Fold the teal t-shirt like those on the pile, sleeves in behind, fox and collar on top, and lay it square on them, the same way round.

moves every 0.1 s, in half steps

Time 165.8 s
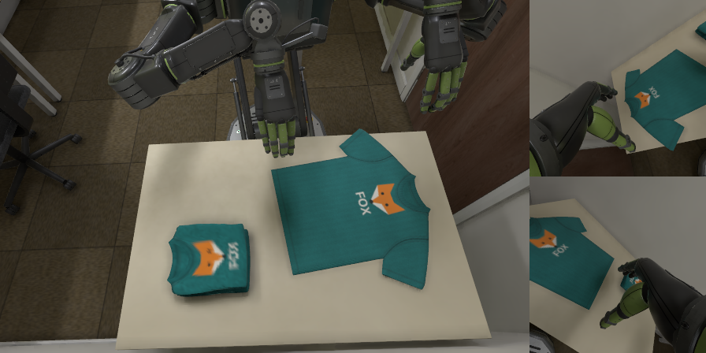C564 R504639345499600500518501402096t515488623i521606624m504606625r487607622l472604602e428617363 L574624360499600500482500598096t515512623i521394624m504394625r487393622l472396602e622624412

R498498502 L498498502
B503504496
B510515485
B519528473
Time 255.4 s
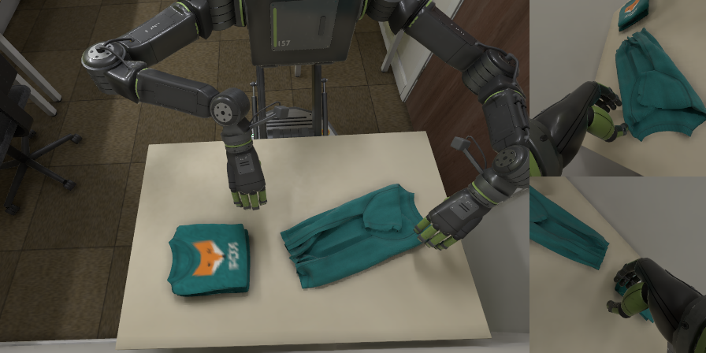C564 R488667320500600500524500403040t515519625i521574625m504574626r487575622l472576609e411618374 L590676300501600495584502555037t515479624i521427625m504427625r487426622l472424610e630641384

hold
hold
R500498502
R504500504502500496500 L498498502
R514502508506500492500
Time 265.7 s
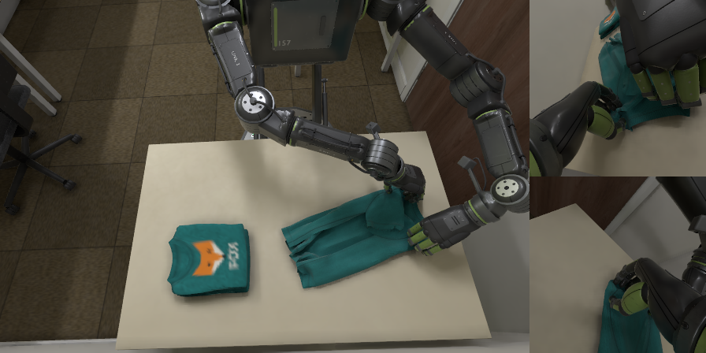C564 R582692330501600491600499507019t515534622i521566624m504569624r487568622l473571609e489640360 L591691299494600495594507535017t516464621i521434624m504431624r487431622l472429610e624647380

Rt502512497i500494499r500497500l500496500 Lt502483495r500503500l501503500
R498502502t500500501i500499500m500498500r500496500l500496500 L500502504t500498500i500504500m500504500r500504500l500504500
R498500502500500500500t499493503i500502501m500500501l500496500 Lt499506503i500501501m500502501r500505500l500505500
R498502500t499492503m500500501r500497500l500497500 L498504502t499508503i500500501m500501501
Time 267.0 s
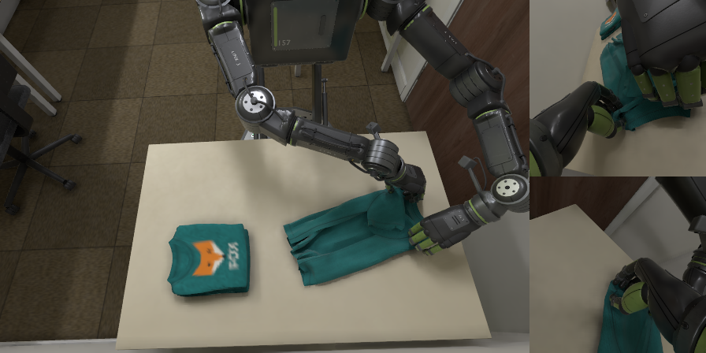C564 R583692330502600491600499508021t515532623i521567625m504568625r487568622l472570609e490640360 L591691299493600495593508535021t515469623i521433625m504433625r487432622l472430610e624647380

Rt500488502i500503500 L500506502t500510501i500495500m500497500
Rt501489502i500503500 Lt500510501i500496500m500497500
R494504500t501489502 Lt500509501
R494506500t501496501i500499500r500494500l500495500 Lt500503501i500499500m500499500r500505500l500504500
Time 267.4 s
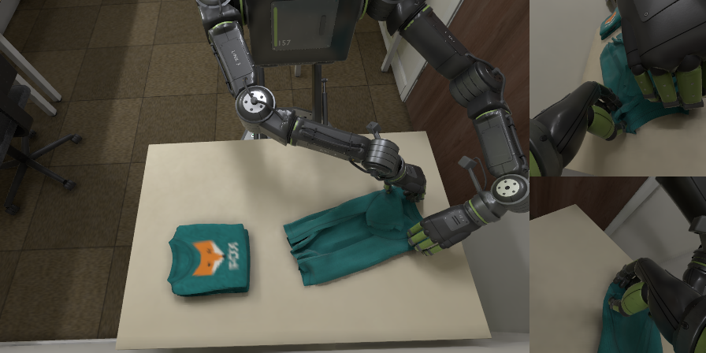C564 R583692330502600491600499508029t514526624i521570625m504569625r487570622l472571609e490640360 L591691299493600495593508535029t515474623i521430625m504430625r487431622l472429610e624647380

Rt502509498i500494499m500497499 Lt501488498i500507499m500504499
R496506500t503521494i500488497m500494498 Lt503473491i500515496m500509497
Rt504530489i499485495m501492497 Lt505462483i499521493m500512496
Rt504529487i499485495m501491497r500499500l500498500 Lt504470485i499518494m500510497r500502500l500503499
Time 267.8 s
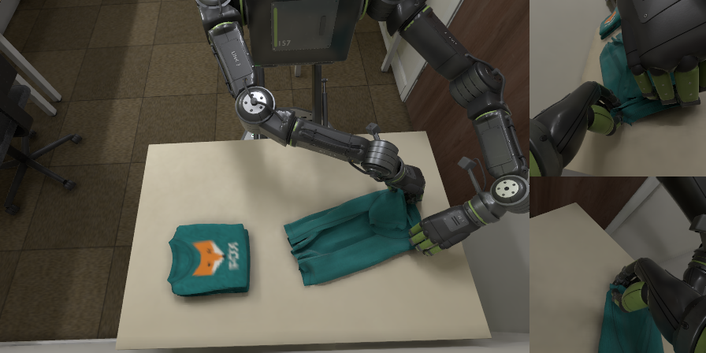C564 R582693330501600491600499508002t516545618i521560623m504563623r487564622l472567609e490640360 L591691299493600495594508535001t517455618i521439623m504437622r487436622l472433610e624647380

Rt502518492r500498500l500497500 L500502504t503481491i499513496r500503500
Rt502513494i500490497m500495499r500497500l500497500 Lt502486494i500512497m500505500r500503500l500504500
R498502500t501508497i500492498r500497500l500497500 L498504502t501491497i500510498r500504500l500504500
R498504500t500502500i500494499m500497500r500497500l500497500 L498506502t500497499i500507499m500503500r500504500
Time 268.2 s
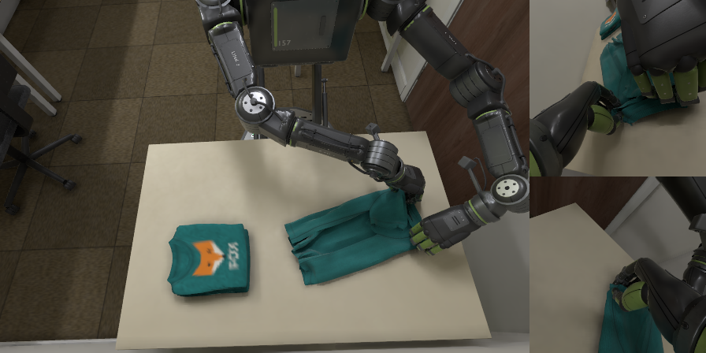C564 R582693330502600491600499508000t516546619i521560623m504562624r487561622l472563609e489640360 L591691299493600495593508535001t516455620i520439624m504439624r487440622l472438609e624647380

Rt500498501i500497500m500498500r500497500 Lt500500501i500504499m500502500l501503500
Rt500497502i500498500l500498500 Lt500501501i500503499
Rt499495502i500499500m500499500 Lt499504502i500502500m500501501r500499500l500499500
Rt500499501i500498500m500499500r500499500 Lt499508503i500496501m500498501r500500499l500499500
Rt501508497i500493498m500497499 Lt500501501i500500501m500499501l499500500
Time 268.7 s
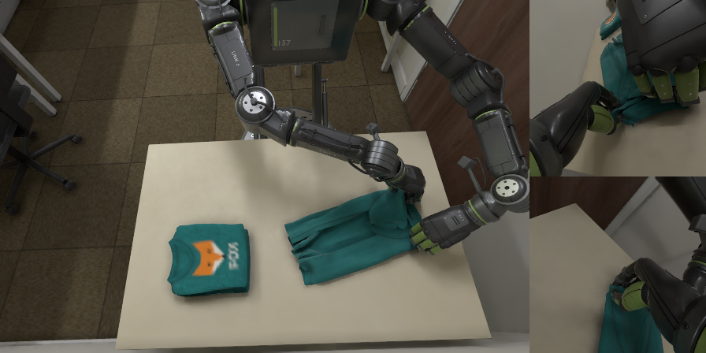C564 R583693330502600491600499508002t516543621i521559624m504561624r487558622l472560609e490640360 L591691299493600495593508535006t516460623i520440624m504439624r487442621l472439609e624647380

R496506500t502512495i500491497m500496498 Lt500493498i500504499m501502500r500501500l500501500
Rt501511496m500496499r500499500l500499500
Rt502517492i499488496m500494498 L500506502t501488496i500507498m500504499l501501500
Rt503524487i499484494m500492497 Lt502483493i500510497m500505498r500501500l500501500
R496504502t504529483i499481492m500490496r500499500l500499500 Lt503476488i500514495m500508497
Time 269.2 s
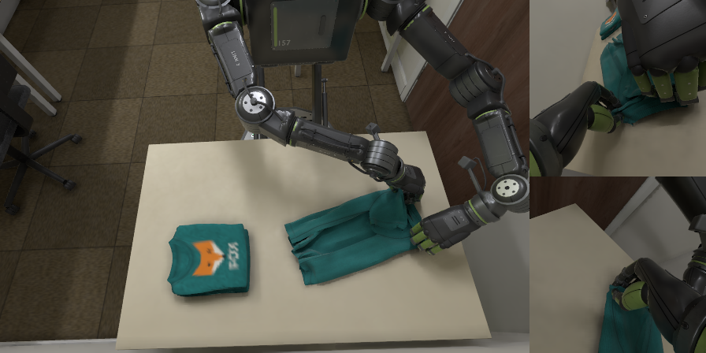C564 R583692330502600491600498508000t516545620i520559624m504560624r487558622l472559609e490640360 L591691299493600495593508535001t516457622i521441625m504440624r487443622l472440609e624647380

Rt505530482i500480491m501489496 Lt504469481i499519492m501510496r500501500l500502500
Rt505530481i500479491r500498500l500498500 Lt505467479i499521491m501511496r500501500
Rt505530481i498478491m501488495r500498500 L500506504t505466479r500501500
Rt504529482i492482492m500488495r500497500l501498500 Lt505466478i498522490m500511495r500501500
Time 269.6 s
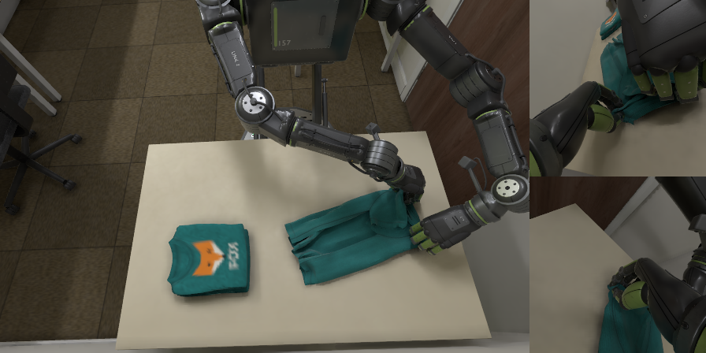C564 R583692330502600492600499508000t514548619i522557624m504558624r487556622l472558609e489640360 L591691299493600495593508535000t518455622i526441625m505440625r487444622l472442609e624647380

Rt504529482i493481492l501498500 Lm500512495r500502500l500501500
Ri500478490m501488495 Lt504466478i493520491
Rm502487494r500498499l500498500 Li490515493m500512495l500501500
Rt506526483i493482492m502486494l500498500 Ll500501500
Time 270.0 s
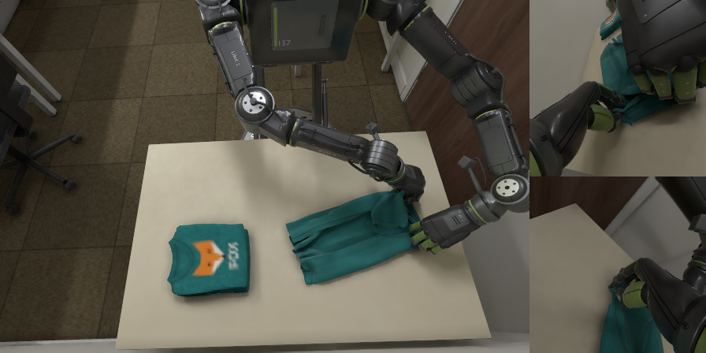C564 R582692330502600491600499508000t512552618i523555624m503559625r487553622l473555609e489640360 L591691299493600495593508535000t515454621i525443624m504441624r487445622l472443609e624647380

Ri496480491r500498500 Li492518492
R498506500i498479490 Li496521491r500501500
Ri500478489l500499500 Lt507467479m501513495
Rt510526483
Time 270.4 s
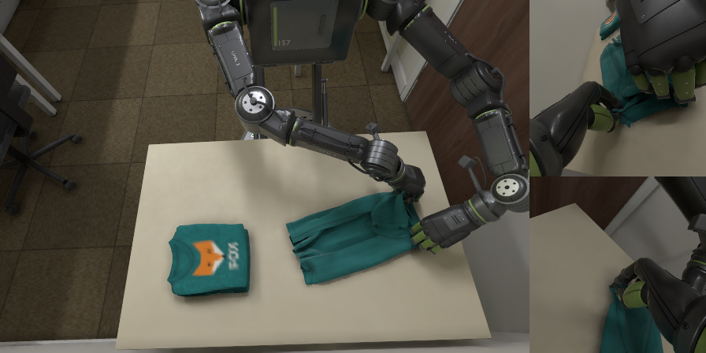C564 R582692329502600491600498507000t511552618i521556624m504560626r487552622l473553609e490640360 L591691299493600495593508535000t513453621i521443625m503441625r487446622l472444609e624647380

Li498522490l500501500
hold
R498506502 L500506500
R498500502 L500500500500500498500t508466478
R496490502 L498490500
R494474502500498498500 L496476500498498498500
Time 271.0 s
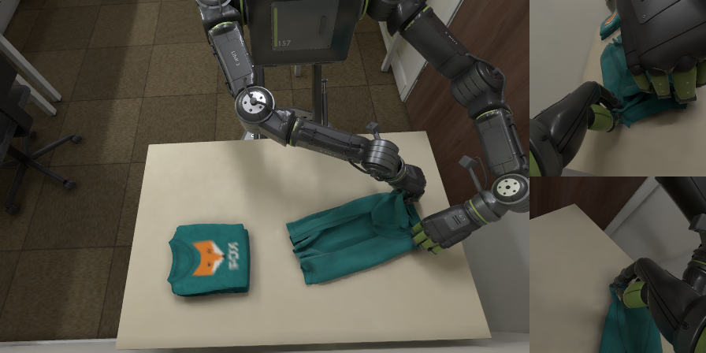C564 R582691329502600491600499508000t511552618i521556625m504561627r487552622l473553609e489640360 L591690299494600495593508535000t513453621i522442625m503441625r487446622l472445609e624647380

R492460502 L494462500
R492454504e488472494 L492454500496498498500
R492454504498500496500m500483492e486462490 L490454500496498496500
R488458500496500494500e480470489 L488458500
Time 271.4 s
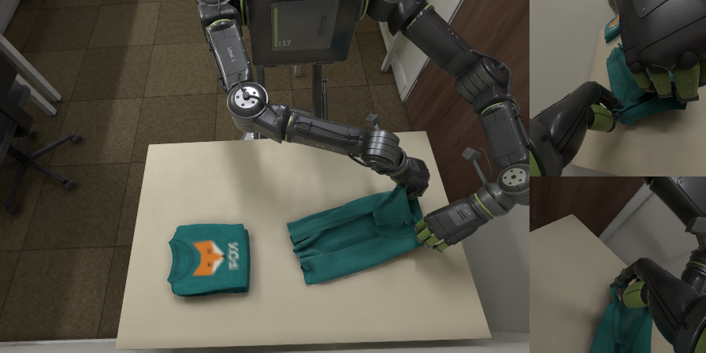C564 R581682329505599490600496508000t510552618i520556625m503560627r487552622l473553609e486634358 L590681298496600493593507536000t513453621i522442625m503441625r487446622l472445609e626644381

R484460497496502494500m501483492 L486460498496498500500
R482460497r500499500 L482460497496498500500
R482458499496502496500 L480458497496498500500
R480460499496502494500 L476460497496498500500
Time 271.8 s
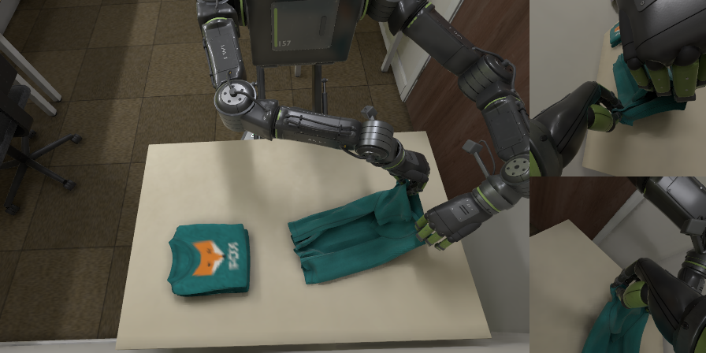C564 R578673328508599487599493507000t510552618i520556625m502560627r487552622l473553609e480630356 L586673297496599490593507537000t513453621i522442625m503441625r487446622l472445609e626641380

R478466497496502494500 L478466497
R484474497 L484474497498498498500
R490484498 L490484500
L496492500498500500500
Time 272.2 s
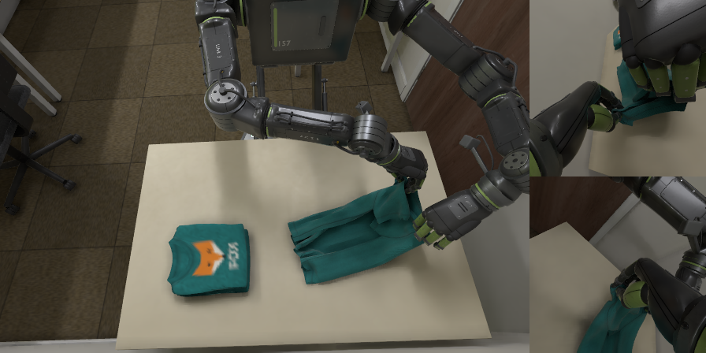C564 R575669327510598486599491506000t510552618i520556625m502560627r487552622l473553609e475628355 L583668296497599489592507538000t513453621i522442625m503441625r487446622l472445609e625639378

hold
R498498502 L498498502
hold
hold
R494492502498500498500e496488498 L494492502
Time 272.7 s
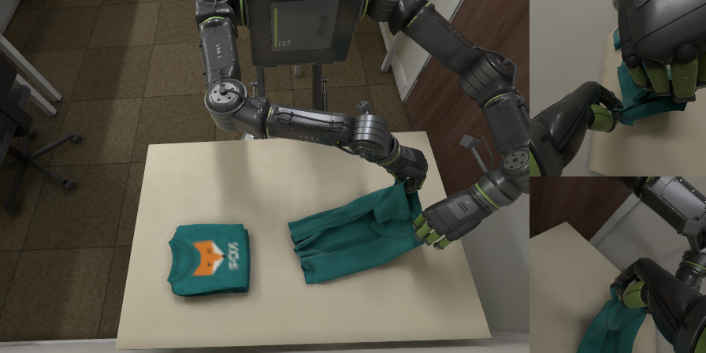C564 R575669327510598486599491506000t510552618i520556625m502560627r487552622l473553609e475628355 L583668296497599488592507538000t513453621i522442625m503441625r487446622l472445609e625639378

R488486500e488482498 L490486500e498490498
R480474497498502498500 L480474497498498500500e494488494
R474464495496504496500 L474464493496498500500e490486490
R466458493496504496500 L466458493496498500500
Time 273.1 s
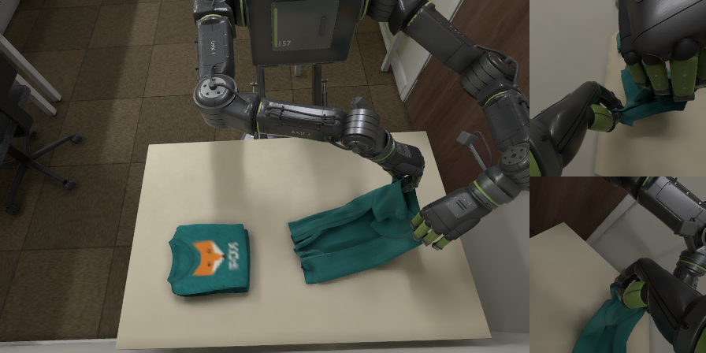C564 R570663326512598483599489505000t510552618i520556625m502560627r487552622l473553609e471624354 L579663295497599486592508539000t513453621i522442625m503441625r487446622l472445609e624637377

R464452491496502496500 L464450491494496500500
R464450491496502494500 L464448491494496500500
R462450491494504494500 L464450491496498502500
R462450491494504496500 L462450489496498502500
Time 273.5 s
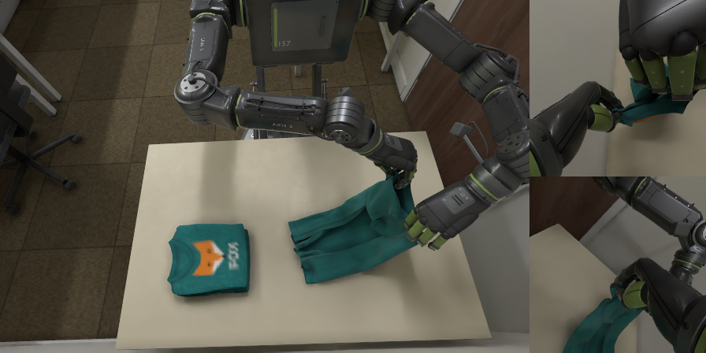C564 R563652323516597479599485503000t510552618i520556625m502560627r487552622l473553609e462620354 L571652292496598483591510541000t513453621i522443625m503441625r487446622l472445609e621632374

R464450491496504496500e470474503 L464450489494496500500
R464450489496504496500 L464448489494496500500
R464450489494502496500 L464448489494496500500
R464450489494502496500 L464450489494498500500
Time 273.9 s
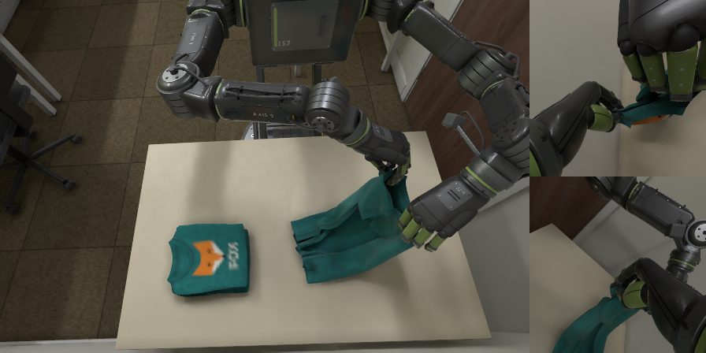C564 R555642320518595475598481501000t510552618i520556625m502560627r487552622l473553609e455615355 L564641289497598479590512543000t513453621i522443625m503441625r487446622l472445609e616627370

R464452489496504496500 L462450489494498500500
R464452489496504496500 L464450487
R464450489496504494500 L464450487496498500500
R464450489496504494500 L464450489494496500500
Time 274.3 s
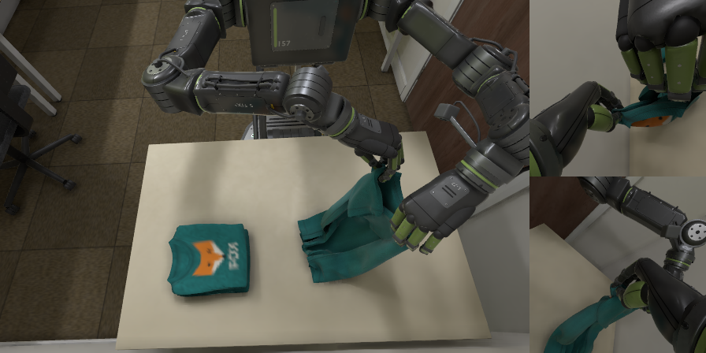C564 R548631317521594472597478499000t510552618i520556625m502560627r487552622l473553609e449612356 L556630285497597476589513544000t513453621i522443625m503441625r487446622l472445609e609621366

R464450489496504496500 L464450489
R464450489496504496500e482478507 L464450487496498500500
R464450487496504496500 L464450487494498500500
R464452485496504496500 L466450487494498500500
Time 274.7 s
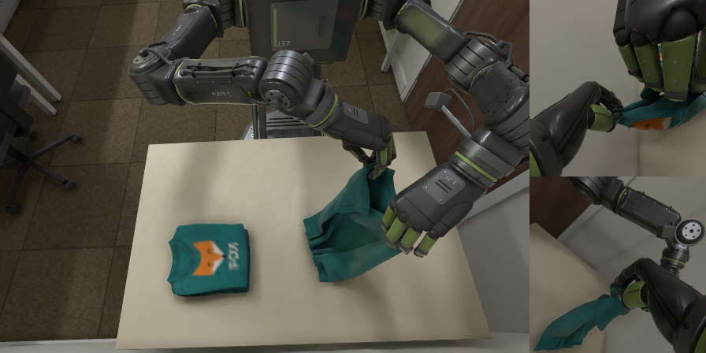C564 R540620313523592469597474496000t510552618i520556625m502560627r487552622l473553609e444608358 L549620282498596472588515545000t513453621i522443625m503441625r487446622l472445609e601614363

R466452487496504496500 L466450485496498500500
R470456487496504496500 L468454487496498498500
R474460489 L474460491496498498500
R482472493498502498500 L482472493496498500500
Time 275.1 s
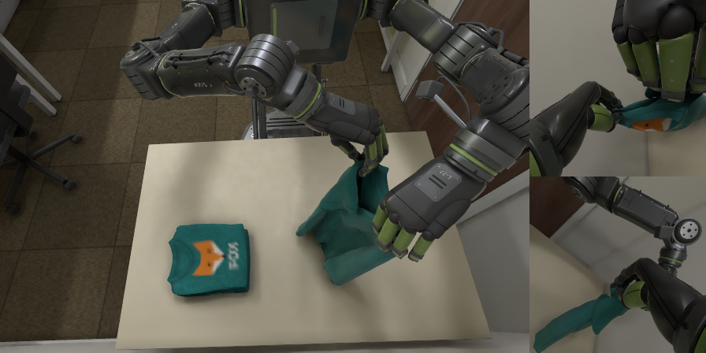C564 R534612310525591466596472495000t510552618i520556625m502560627r487552622l473553609e441606359 L542611279499596470588515546000t513453621i522443625m503441625r487446622l472445609e591605361

R492482498 L490484498
R496492500 L496492500
R500496502
hold
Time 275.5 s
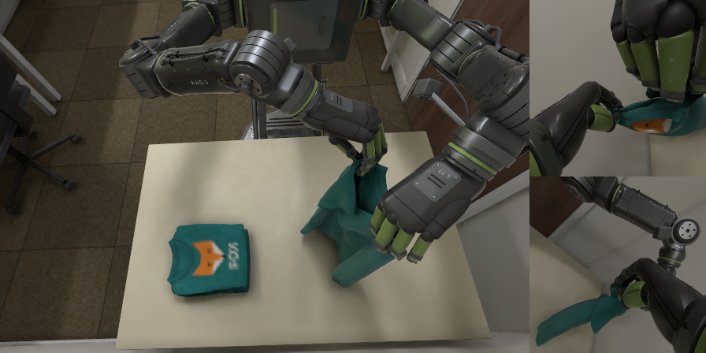C564 R533610309525591466596472495000t510552618i520556625m502560627r487552622l473553609e441605360 L541610278499595470588515546000t513453621i522442625m503441625r487446622l472445609e588604361

hold
hold
hold
hold
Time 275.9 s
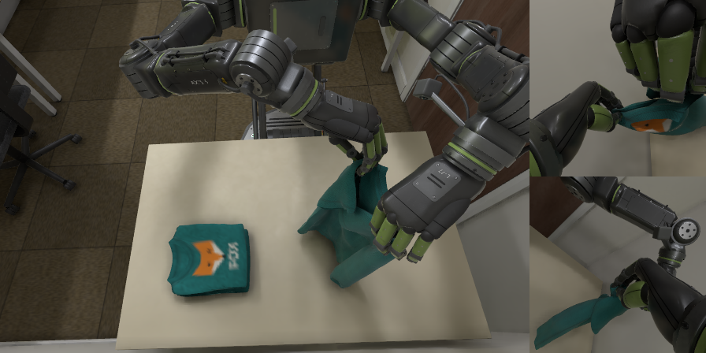C564 R533610309525591466596472494000t510552618i520556625m502560627r487552622l473553609e441605360 L541610278499595470588515546000t513453621i522443625m503441625r487446622l472445609e589604361

hold
hold
R500492502 L500492504e502488502
R500480502e498480500 L500478504e500474502
R500462504e498464500 L500462504e496462500
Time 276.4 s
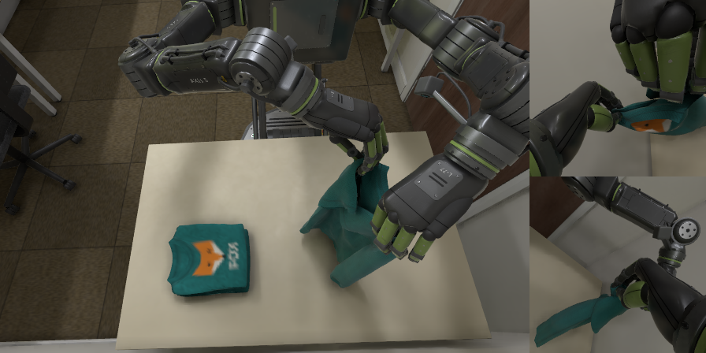C564 R533609309525591466596472494000t510552618i520556625m502560627r487552622l473553609e441603360 L542608278499595470588515546000t513453621i522443625m503441625r487446622l472445609e589601362

R498450504e500458500 L500450504e490454500
R498448502e504456500 L500446502e488450500
R500452502e504458500 L498450502e490454500
R502456504e502460500 L500456504e496458500
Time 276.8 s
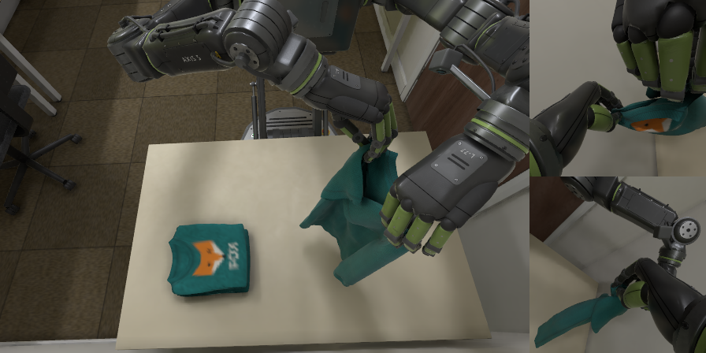C564 R533598309525591466596472494000t510552618i520556625m502560627r487552622l473553609e441593360 L541597278499595470588515546000t513453621i522442625m503441625r487446622l472445609e588591362

R500460504e500464500 L500464504e498464500
R500468504e498470498 L502470502e500470498
R500482502e496480498 L500482504e504482498
hold
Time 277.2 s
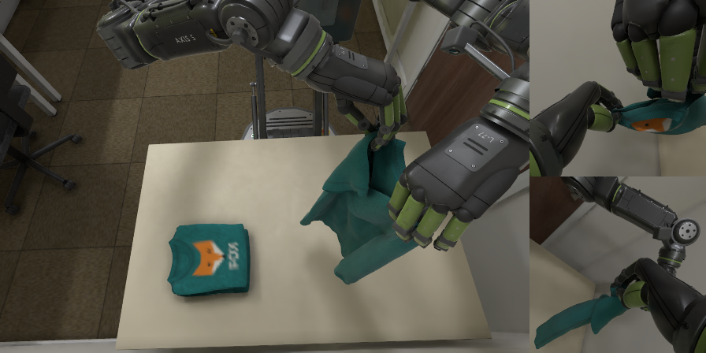C564 R533591310525591466596471495000t510552618i520556625m502560627r487552622l473553609e440586360 L542591278499595470588515546000t513453621i522442625m503441625r487446622l472445609e589584362

hold
hold
hold
hold
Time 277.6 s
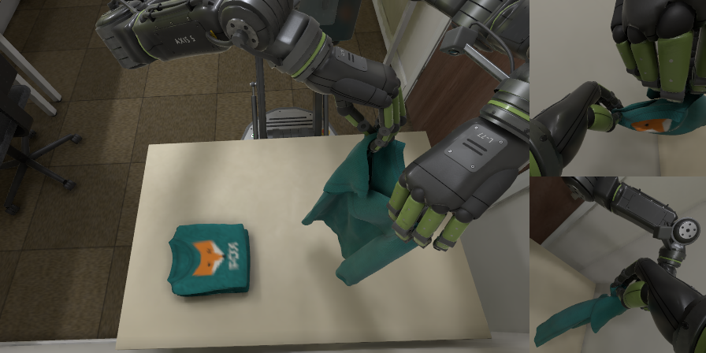C564 R533592309525591466596472495000t510552618i520556625m502560627r487552622l473553609e440586360 L542591278499595470588515546000t513453621i522442625m503441625r487446622l472445609e589584362

hold
L500498502
hold
hold
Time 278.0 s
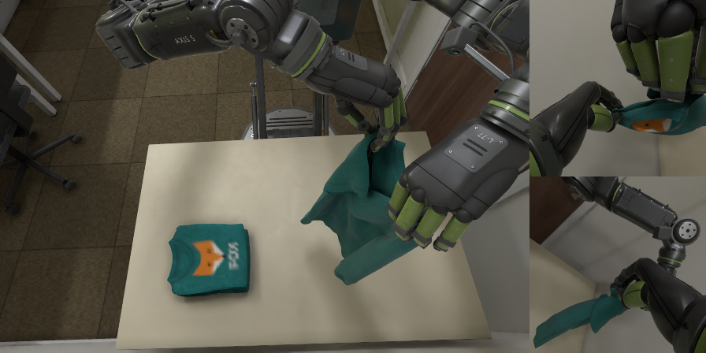C564 R533592309525591466596472494000t510552618i520556625m502560627r487552622l473553609e440586360 L542591278499595470588515546000t513453621i522442625m503441625r487446622l472445609e589584362

hold
hold
hold
hold
hold
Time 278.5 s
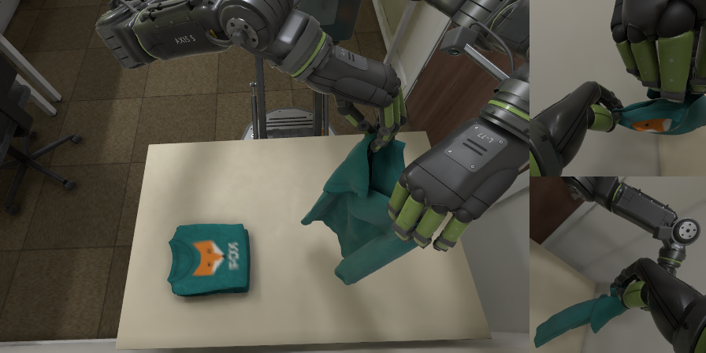C564 R533592309525591466596472495000t510552618i520556625m502560627r487552622l473553609e440586360 L542591278499595470588515546000t513453621i522442625m503441625r487446622l472445609e589584362

hold
B500497499
B501489496
B502478493
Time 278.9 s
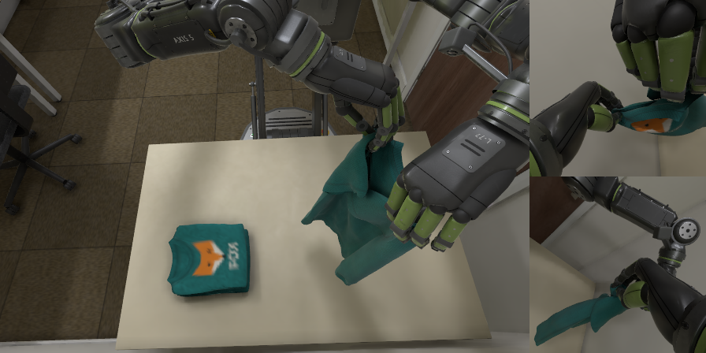C564 R532592309524591466596472494000t510552618i520556625m502560627r487552622l473553609e438586360 L540591278498595470588516545000t513453621i522442625m503441625r487446622l472445609e587584361

B503468490
B504458487
B504450484
B504445482
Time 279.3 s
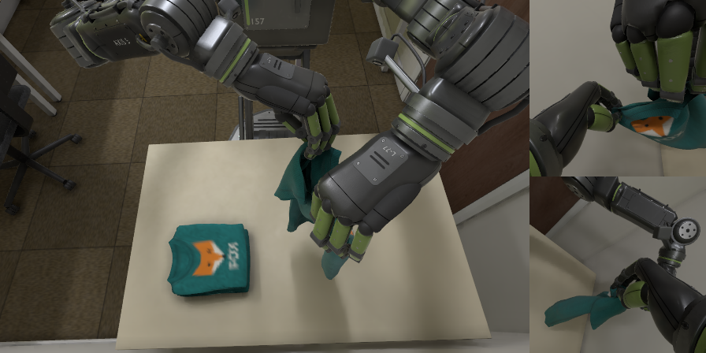C564 R508592307523591465595472490000t510552618i520556625m502560627r487552622l473553609e417586361 L515591275498595470589515542000t513453621i522442625m503441625r487446622l472445609e565584356

B504441481
B505439481
B505439481
B504442481
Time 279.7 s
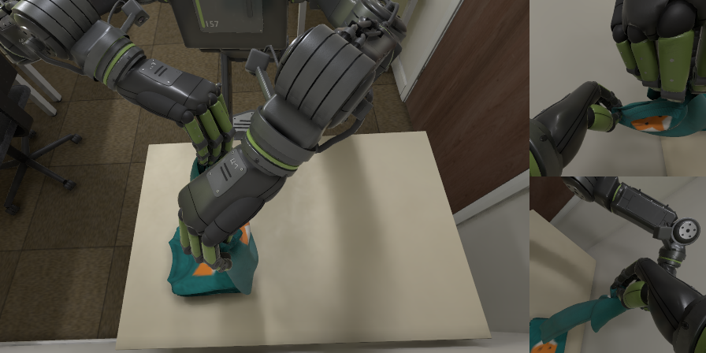C564 R473592305521591463595472485000t510552618i520556625m502560627r487552622l473553609e386586365 L478591273496595470592515537000t513453621i522442625m503441625r487446622l472445609e534584351

B504446482
B504452484
B503460487
B502470490
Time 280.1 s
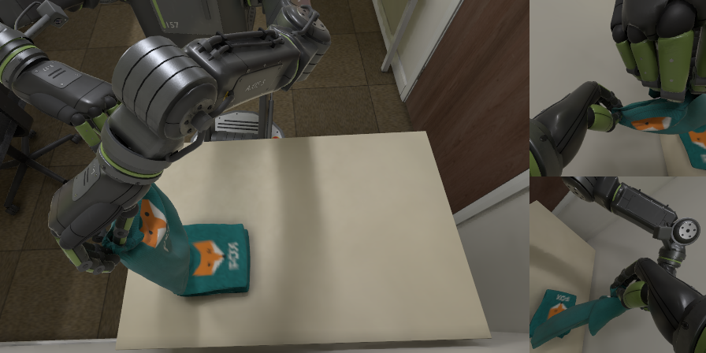C564 R444592305520591462594471480000t510552618i520556625m502560627r487552622l473553609e361586369 L447591273495595470594515532000t513453621i522442625m503441625r487446622l472445609e508584349

B502480494
B501490497
hold
hold
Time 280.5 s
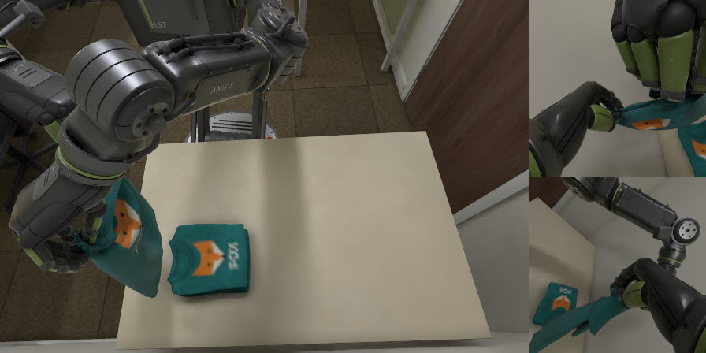C564 R437592306519591462593471479000t510552618i520556625m502560627r487552622l473553609e354586371 L440591273494595470594515531000t513453621i522442625m503441625r487446622l472445609e501584348

hold
hold
hold
hold
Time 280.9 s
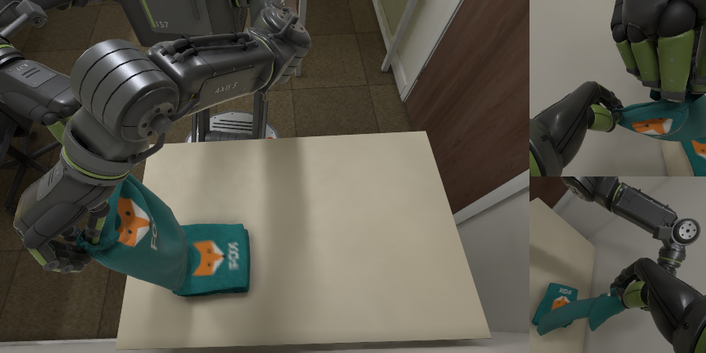C564 R438592306519591462594472479000t510552618i520556625m502560627r487552622l473553609e354586371 L441591273494595470594515531000t513453621i522442625m503441625r487446622l472445609e501584348

hold
hold
hold
hold
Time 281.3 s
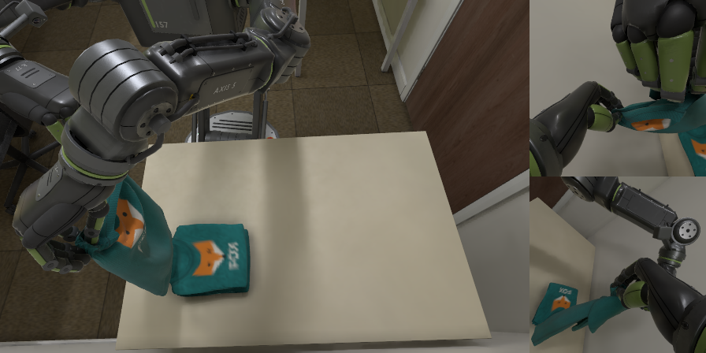C564 R438592306519591462594472479000t510552618i520556625m502560627r487552622l473553609e354586371 L441591273494595470594515531000t513453621i522442625m503441625r487446622l472445609e501584348

hold
hold
hold
hold
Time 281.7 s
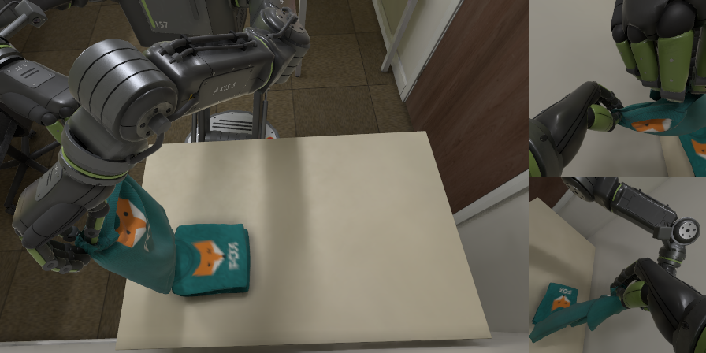C564 R438592306519591462594472479000t510552618i520556625m502560627r487552622l473553609e354586371 L441591273494595470594515531000t513453621i522442625m503441625r487446622l472445609e501584348

hold
hold
hold
hold
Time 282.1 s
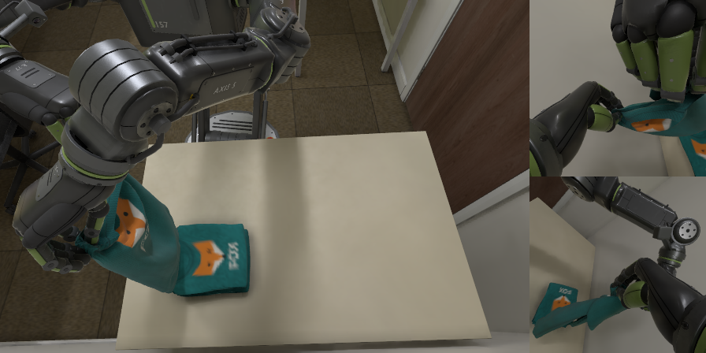C564 R438592306519591462594472479000t510552618i520556625m502560627r487552622l473553609e354586371 L441591273494595470594515531000t513453621i522442625m503441625r487446622l472445609e501584348

hold
hold
hold
hold
